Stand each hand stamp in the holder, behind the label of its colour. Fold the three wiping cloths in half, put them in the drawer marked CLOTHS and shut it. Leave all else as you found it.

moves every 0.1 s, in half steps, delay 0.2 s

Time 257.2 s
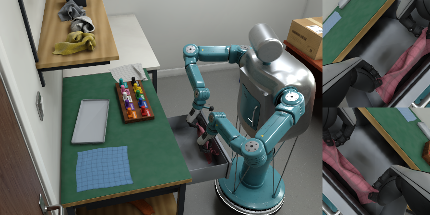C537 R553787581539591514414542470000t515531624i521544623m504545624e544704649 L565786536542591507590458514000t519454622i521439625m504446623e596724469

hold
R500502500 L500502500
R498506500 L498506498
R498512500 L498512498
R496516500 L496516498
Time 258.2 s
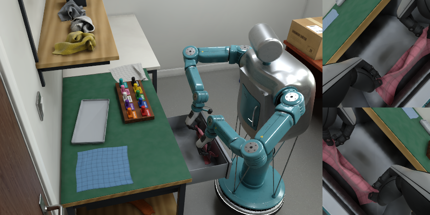C537 R552792581540591514414542470000t515531624i521544623m504545624e544707648 L563792536542591507589458514000t519454622i522439625m504446623e597726470

R484520497 L484518495500500502500
R482520495 L482518495
R482518495 L482520497e494500506
R482518495498500502500 L482520495
R482518495 L480516495500500502500
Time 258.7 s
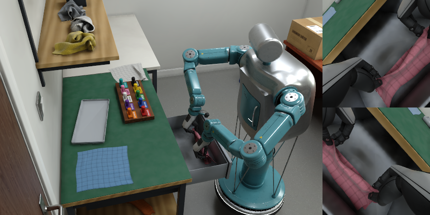C537 R548797580540591514414542471000t515531624i521544623m504545624e544710647 L559797535541591507590458514000t519454622i522439625m504446623e597728471

R482518495 L482518495
R480516495500500502500 L482516495498500502500
R480514495 L479516493498500502500
R480514495498500504500 L477514494500500504500
R478514496 L478512496500500504500
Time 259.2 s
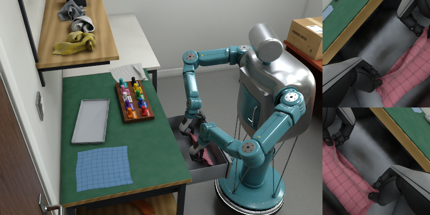C537 R543802579538591513413541471000t515531624i521544623m504545624e544713645 L554802533540591506590459514000t519454622i522439625m504446623e595729473

R478512496 L480512495
R480510495498500502500 L480512495500500504500
R484508495498500504500 L484508495
R488506497 L488506497
R494504498
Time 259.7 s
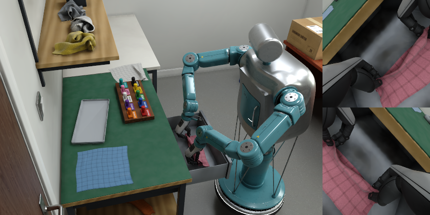C537 R537805577536592512413538470000t515531624i521544623m504545624e544715643 L548805532537593506591462514000t519454622i522439625m504446623e595730475

L498502500
hold
R500500500
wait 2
Rt501517495i499494497m501499499 Lt498491496i499511496m500499500
Rt501504498i501509502m500512501 Lt497506500i499500499m500490501
Rt500491500i501524503m500526501 L498500500498500500500t497524502i500488500m500482502
Rt500485501i501531502m500528501 Lt497529502i500483500m500482501
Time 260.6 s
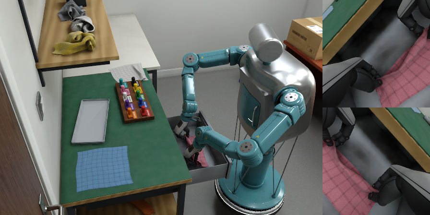C537 R536806577535593512412537470000t515531624i520544623m504546625e545715643 L547806532537593506592462514000t519454622i521439625m504445624e594731475

Rt500484501i500525500m500519500 L500500500t499524502m500486501
Rm500511500 Lt499512500
hold
Rt500499500
hold
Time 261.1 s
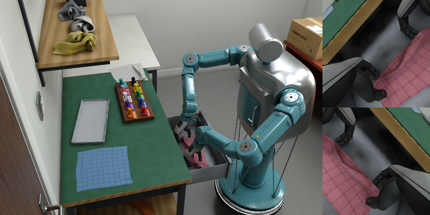C537 R536806577535593512412537470044t515517624i521576625m504576625e545715643 L547806532537593506592463515045t515483624i521423625m504424625e594731476

hold
R498500500
hold
L498498500
R500498498
R498498498 L498498500
hold
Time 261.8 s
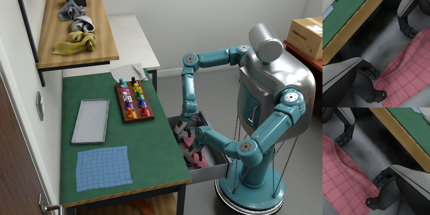C537 R536806577535593512412537470046t515516624i521577625m504578626e545715643 L547806532537593506592463515046t515484624i521423625m504423625e594731476

L498498498
R500498500
R498498500
hold
L498500500
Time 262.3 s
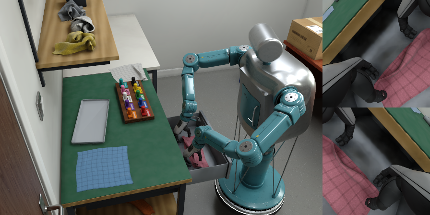C537 R535805577535593512412537470046t515516624i521577625m504578626e544715642 L547805531537593506592463515046t515484624i521423625m504423625e594730475

R498498498 L498498500
hold
hold
hold
L498500500
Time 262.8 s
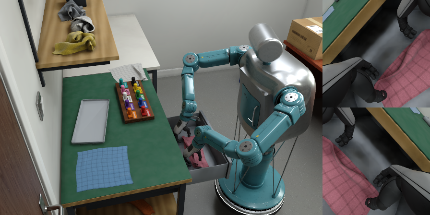C537 R535805576535593512412537470046t515516624i521577625m504578626e544715642 L546805531537593506592463515046t515484624i521423625m504423625e594730476

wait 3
R500498500 L500498500
R500496500 L500496500
R500490500500500502500 L502490500498500502500
R500484500500500504500 L502484500498500504500
R500474500498498506500 L502474500498500506500
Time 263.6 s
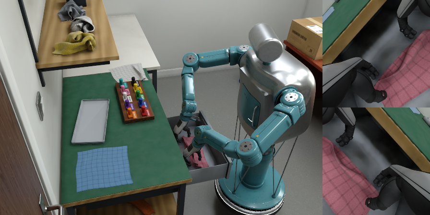C537 R535805576535593512412537470046t515516624i521577625m504578626e544714642 L546805531537593506592463515046t515484624i521423625m504423625e594730476

R502466500498498506500 L502466500501500508500
R504460502499500508500e497472510 L502462502499500508500e501480486
R502458502497500508500e497470512 L504460500499500510500e499478486
R502454502497500510500 L504454502499500510500
R504450502497500512500 L504448502499500512500
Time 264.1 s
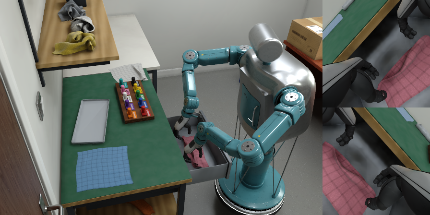C537 R535797577530595511411532469046t515516624i521577625m504578626e544710644 L546797531531595505594468515046t515484624i521423625m504423625e594727473

R504442500495500514500 L504442502497500514500
R504438500495500514500 L504438502497500516500
R502434500495500516500 L502436500497500516500
R500434500495500516500t500498500i500503500m500502500 L500434500497500516500t500502500i500498500m500497500
R496434500495500512500t500492500i500508500m500508500 L498434500497500514500t500508500i500492500m500492500e497468490
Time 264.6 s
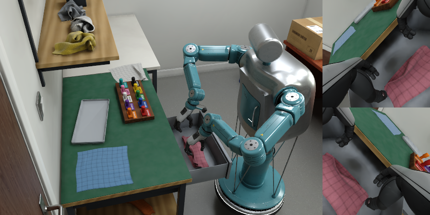C537 R535783577519598507407520468046t515516624i521577625m504578626e544702649 L547783532519598503597481515046t515484624i521423625m504423625e595722469

R492436499497500508500t500487500i500513500m500513500 L492434499499500510500t500513500i500487500m500487500e494464494
R490438497498500506500t500483500i500516500m500516500 L488436497498500506500t500517500i500484500m500484500e494466494
R488442495498500506500t500484500i500515500m500516500 L488442497498500506500t500516500i500485500m500484500e494470496
R488452497t500489500i500510500 L490452497i500490500
R492464499498500502500 L492466499500500502500
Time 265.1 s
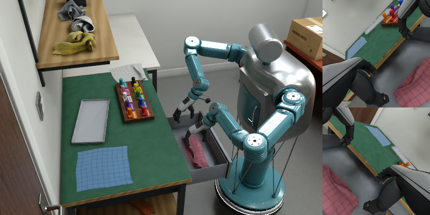C537 R534766576508600503406509467071t515504625i521590626m504590626e544693652 L545766531508600501598492516071t515496624i521410625m504410626e595714467

R496480498500500502500 L494480498
R498492498
hold
L500500500
R500500500
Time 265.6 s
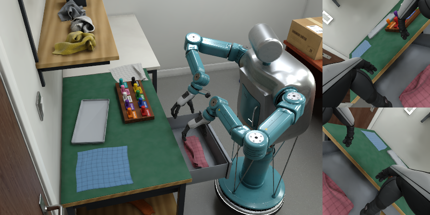C537 R532758576505600502406506467092t515493624i521600626m504601626e545689653 L543758531505600501599495516092t515506624i521400625m504400626e594710466

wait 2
R500500502 L500502502
R498500504500498500500 L502506504
R497500514500494500500 L507518508500498496500
R498500526498490500500 L513532515501494492500
R495498540498486500500 L520550525503492486500
R494498551498482500500 L524562530503492484500
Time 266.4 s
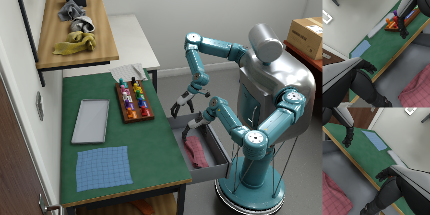C537 R531758577505600503406506466092t515493624i521600626m504601626e546689655 L544760532506600501598494516092t515506624i521400625m504400626e593711467

R494498549500482500500e527494562 L522568530503492482500
R495498540500484500500 L518566531505494484500
R496498526500488500500 L512560527505496484500e492526525
R495500516500492500500 L506554522503498486500
R497500510500496500500 L501552520503498486500
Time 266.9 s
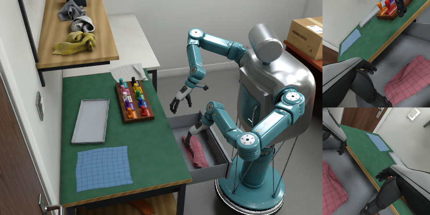C537 R530757588505600502412505452092t515493624i521600626m504601626e551688670 L550775539520598505595479523092t515506624i521400625m504400626e590720474

R499500508500496500500 L501552520503500488500
R498500506 L501548518503500490500
R498500504500498500500 L503544516503500490500
R498500502500498500500 L503538510
R500500502 L504534506502500496500
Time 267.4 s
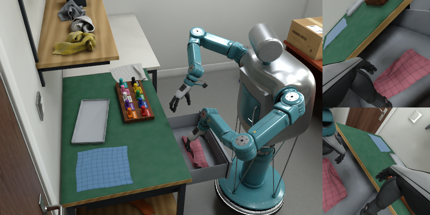C537 R529757591504600502415505448092t515493624i521600626m504601626e554688674 L551789545532594508591467523092t515506624i521400625m504400626e589726480

R500500502 L504530504
L504526502
L504518502
L504514500
L502508500
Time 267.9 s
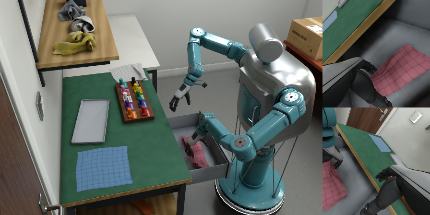C537 R529757592504600502415505447092t515493624i521600626m504601626e554688675 L552798547536593509590463523092t515506624i521400625m504400626e589731482

L500504500
Le496494498
hold
hold
hold
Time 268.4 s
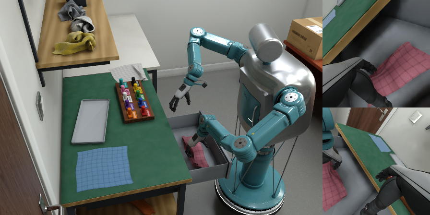C537 R529757592504600502415505447092t515493624i521600626m504601626e554689675 L553800547536593509590463523092t515506624i521400625m504400626e590732483

L500500500
L500502500
L502504500
L502504500
L502504500
L502506500
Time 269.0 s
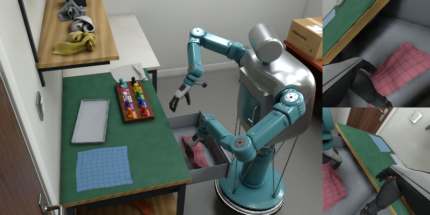C537 R529757592504600502415505447092t515493624i521600626m504601626e554689675 L553800547536593509590463523092t515506624i521400625m504400626e589732483

L502506500
L502506502
L502506502
hold
L500504500
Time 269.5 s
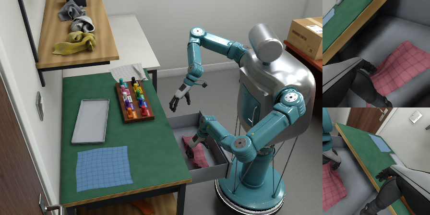C537 R529757592504600502415505447092t515493624i521600626m504601626e554689675 L553802547536593509590463523092t515506624i521400625m504400626e590732483

L502506500
L502506500
L502506500
hold
L502504500
